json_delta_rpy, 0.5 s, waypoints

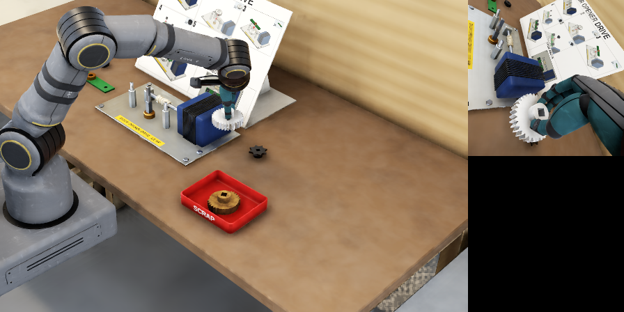R 492 -87 136, 0 0 -100, 72 70 0, 21, tips 12 22 104, 20 56 105, 5 55 105. Base. Camera -503 -1143 1058, 56 58 -58, 73 -68 2

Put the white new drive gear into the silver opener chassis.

{"arm": {"position": {"x": 12.3, "y": 94.2, "z": 1.1}, "rotation": {"roll": 0.0, "pitch": 0.1, "yaw": 6.8}, "grip": 0.07, "thumb": {"thumb_x": 2.1, "thumb_y": 18.4, "thumb_z": -6.0}, "index": {"index_x": -1.7, "index_y": -10.8, "index_z": -3.0}, "middle": {"middle_x": -0.3, "middle_y": -7.9, "middle_z": -2.9}}}
